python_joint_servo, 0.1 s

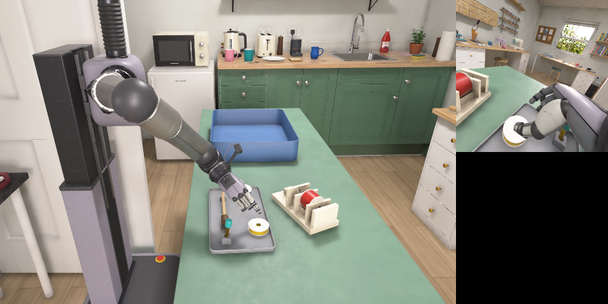R joints 120 63 19 126 17 79 -4, 465 -330 80, 60 -3 -80, 21 -96 19, 28, tips 13 11 104, 13 67 105, 5 37 62, -8 34 56. Torso joints 781. Base. Camera 385 -1049 583, 1 90 -43, 100 -2 -1
arm.servo_j([2.099, 1.094, 0.337, 2.192, 0.300, 1.382, -0.076])
arm.gripper.move(0.028)
arm.move_thumb(0.013, 0.011, 0.104)
arm.move_index(0.013, 0.067, 0.105)
arm.move_middle(0.005, 0.037, 0.062)
arm.move_ring(-0.008, 0.034, 0.056)
torso.move(0.781)
base.move(0.000, 0.000, 0.000)

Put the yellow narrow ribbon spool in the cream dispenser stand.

arm.servo_j([2.057, 1.112, 0.374, 2.197, 0.301, 1.412, 0.033])
arm.move_index(0.013, 0.068, 0.105)
arm.move_middle(0.005, 0.037, 0.063)
arm.move_ring(-0.008, 0.034, 0.055)
